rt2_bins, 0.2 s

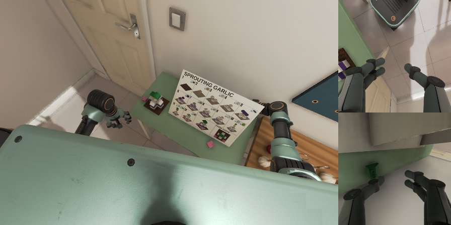R 584 -302 813, 44 59 -67, 9 72 69, 43, tips 0 -31 145, 12 30 146, -12 30 146. L 317 309 868, 0 0 -100, -67 74 0, 42, tips 0 30 146, 12 -29 147, -12 -28 146. Base. Camera 113 11 1531, 43 8 -90, 19 -98 0

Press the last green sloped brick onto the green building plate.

0 128 128 128 128 128 128 167 128 128 128 128 128 128 128 128 128 128 128 128 128 128 128 171 128 128 128 128 128 128 128 128 128 128 128 128
